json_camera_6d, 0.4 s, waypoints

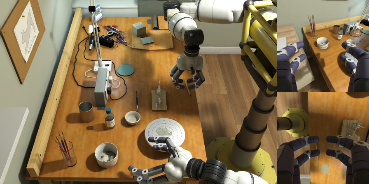R 287 -37 1826, -3 76 65, -100 2 -6, 23, tips 29 -24 210, 29 24 210, -29 24 210, -29 -24 210. L 31 304 1379, -78 -4 62, 51 -62 60, 151, tips 29 88 234, 29 -89 234, -29 -88 234, -29 89 234. Camera 1387, -1 -70 -71
{"right": {"position": [0.287, -0.037, 1.826], "rotation": [0.058, 0.650, -0.758, -0.998, 0.016, -0.063], "gripper": 0.023, "thumb": [0.029, -0.024, 0.210], "index": [0.029, 0.024, 0.210], "middle": [-0.029, 0.024, 0.210], "ring": [-0.029, -0.024, 0.210]}, "left": {"position": [0.031, 0.304, 1.379], "rotation": [-0.364, -0.785, -0.502, 0.507, -0.619, 0.600], "gripper": 0.151, "thumb": [0.029, 0.088, 0.234], "index": [0.029, -0.089, 0.234], "middle": [-0.029, -0.088, 0.234], "ring": [-0.029, 0.089, 0.234]}}

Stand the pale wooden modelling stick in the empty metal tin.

{"right": {"position": [0.323, -0.038, 1.881], "rotation": [0.128, 0.700, -0.703, -0.992, 0.102, -0.079], "gripper": 0.025, "thumb": [0.029, -0.025, 0.211], "index": [0.029, 0.026, 0.211], "middle": [-0.029, 0.026, 0.211], "ring": [-0.029, -0.026, 0.211]}, "left": {"position": [0.031, 0.304, 1.379], "rotation": [-0.364, -0.785, -0.501, 0.507, -0.618, 0.600], "gripper": 0.151, "thumb": [0.029, 0.088, 0.234], "index": [0.029, -0.088, 0.234], "middle": [-0.029, -0.088, 0.234], "ring": [-0.029, 0.088, 0.234]}}
